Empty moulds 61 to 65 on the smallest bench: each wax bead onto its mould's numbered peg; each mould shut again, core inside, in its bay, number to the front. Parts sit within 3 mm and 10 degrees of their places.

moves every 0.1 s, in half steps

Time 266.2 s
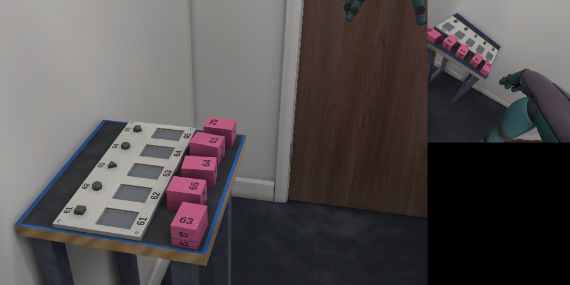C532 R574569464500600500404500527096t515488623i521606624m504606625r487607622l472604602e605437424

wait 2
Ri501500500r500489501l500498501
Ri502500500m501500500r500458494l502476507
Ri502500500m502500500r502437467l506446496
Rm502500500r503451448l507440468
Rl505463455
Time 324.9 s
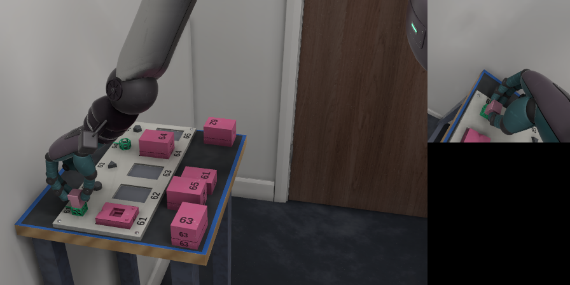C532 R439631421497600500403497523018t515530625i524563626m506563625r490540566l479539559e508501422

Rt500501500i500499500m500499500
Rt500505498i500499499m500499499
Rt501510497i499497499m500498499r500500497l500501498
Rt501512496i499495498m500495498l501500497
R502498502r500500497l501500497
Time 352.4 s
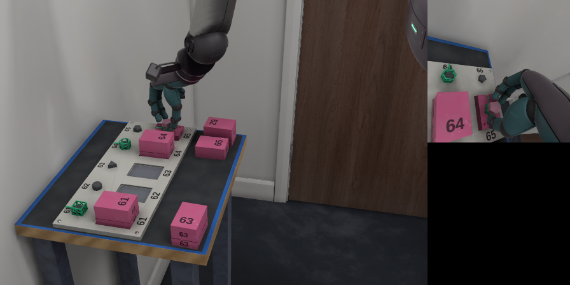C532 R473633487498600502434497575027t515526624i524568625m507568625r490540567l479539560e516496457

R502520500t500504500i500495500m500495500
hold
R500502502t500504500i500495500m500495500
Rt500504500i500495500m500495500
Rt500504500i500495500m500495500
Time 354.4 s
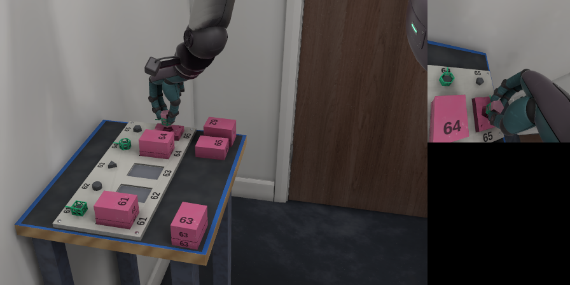C532 R473629487498600502434497575015t515531624i524561626m506560625r490541557l478541551e516494456

R474492506
R448496513r499501499
R426500517
R420504517
R432508513
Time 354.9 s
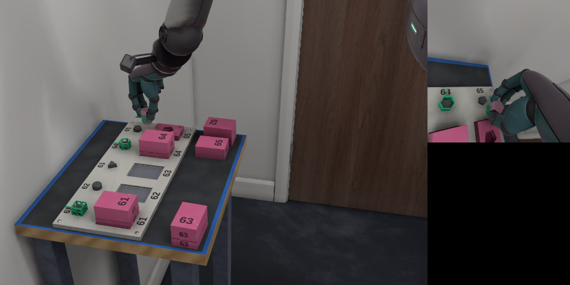C532 R460629490498600502434497575015t515531624i524560626m506560625r490542556l478542551e513498449

R456510507
R478506504
hold
hold
hold
R504500502
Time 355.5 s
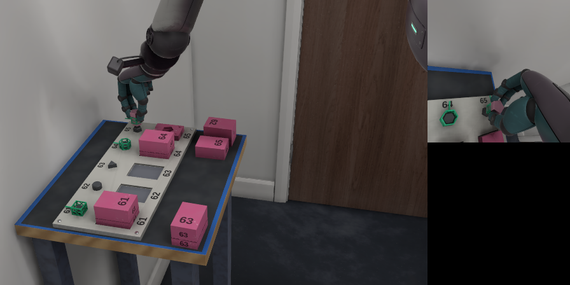C532 R455630491498600502434497575015t515531624i524560626m506560625r490542556l478542551e510502444

R506504502504498504500
R506506500508496510500e513502548
R504508498508496510500
R500510498
R500512498
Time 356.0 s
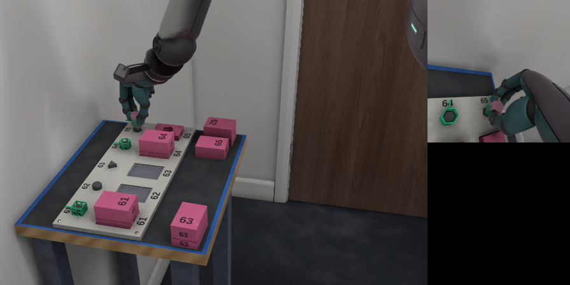C532 R455632491493600506433491573015t515531624i524560626m506560625r490542556l478542551e512503450

R502512500
R502512500e500514506
R502512500e500514506
R502512500e500514506
R502512500
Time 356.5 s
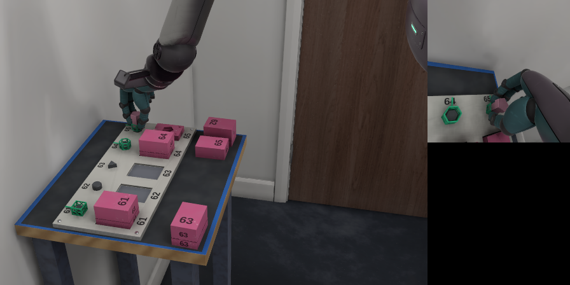C532 R455635491493600506433491573015t515531624i524560626m506560625r490542556l478542551e512506451

hold
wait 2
R504500498t500506499m500497499
Rt500502500i500499500m500499500
Rt500499500i500501500m500501500
R504496498t500497500i500503500m500503500
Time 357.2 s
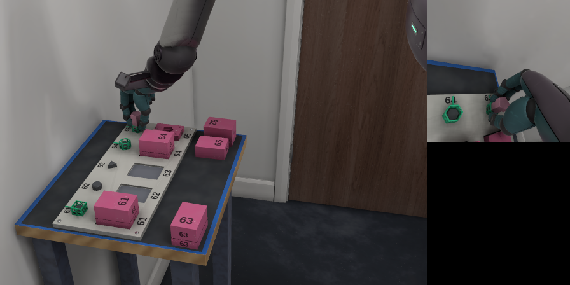C532 R456636491493600506433491573016t515530624i524561626m506561626r490542556l478542551e512507451

R502484500498502498500t500495500i500505500m500505500
R500472504494504494500t500492500i500510500m500509500r500500503l500499504
R498466506494504492500t500496500i500508500m500507500r500499504l500499503
R498468506494504494500t500507500i500494500m500495500r500498509l501498508
R498478502496502496500t501507500i500494500m500495500
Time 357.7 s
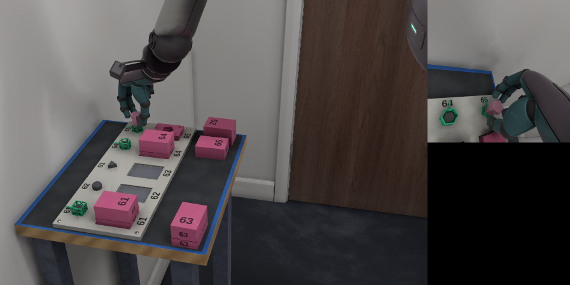C532 R455631491497600503434495575029t515525624i524569626m506568626r490541561l478540555e511503447

R502492502t500506500i500493500m500494500
Rt500505500i500493500m500494500
hold
Rt500499500i499494499
Rt501505498i499497498m500499498
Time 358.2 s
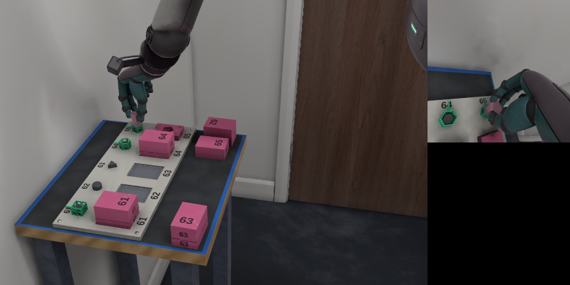C532 R455630491498600502434497575015t515530625i524559626m506560626r490540566l479539560e511502445

Rt501511497i499497498m500498498r500500498l500500498
Rt502515496i499496498m500497498r500500497l501500497
Rt501513496m500496498
Rt501511497i499493498m500495498r500500497l501501497
Rr500500497
